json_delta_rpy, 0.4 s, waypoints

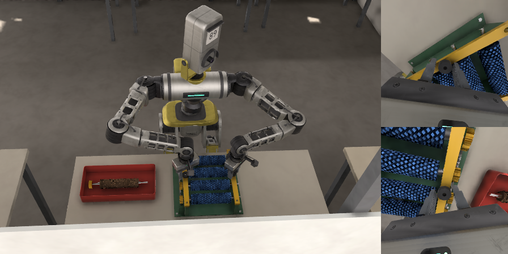R 365 -66 915, 0 0 -100, 38 -93 0, 39. L 373 156 915, 0 0 -100, 68 -73 0, 39. Base. Camera 1327 -186 2346, -65 9 -75, 10 99 3

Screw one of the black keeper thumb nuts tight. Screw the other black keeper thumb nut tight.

{"right": {"rotation": {"roll": 0.0, "pitch": 0.0, "yaw": -0.4}, "grip": 0.00}, "left": {"grip": 0.00}, "base": {"forward": -0.1, "left": 0.0, "turn_left": 0.0}}
